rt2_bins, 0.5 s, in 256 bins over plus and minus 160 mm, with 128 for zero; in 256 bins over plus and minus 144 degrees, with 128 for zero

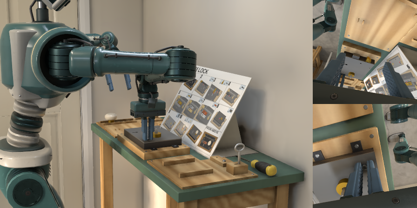R 351 -74 56, 0 1 -100, -100 0 0, 10. L 373 283 169, 6 -48 -88, 99 14 -1, 69. Base. Camera -223 -1515 477, 38 90 -20, 92 -39 0

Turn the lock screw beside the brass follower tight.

0 128 128 128 128 128 71 255 128 128 128 128 128 128 96 128 128 128
